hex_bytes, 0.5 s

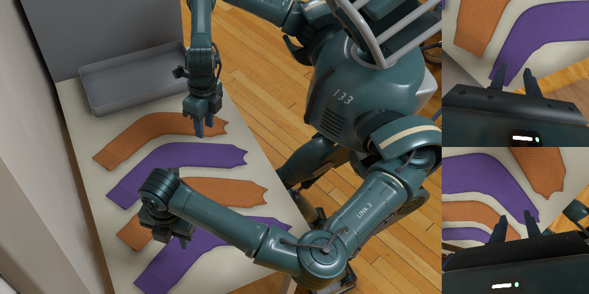R -43 879 741, 1 99 -10, 51 9 86, 36. L -100 890 433, 5 100 1, 94 -4 -33, 36. Base. Camera 1784, 0 79 61, 100 0 0

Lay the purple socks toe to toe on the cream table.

1A16139888D37C5DFAACC62F7368AB7D7846128AC1800800800
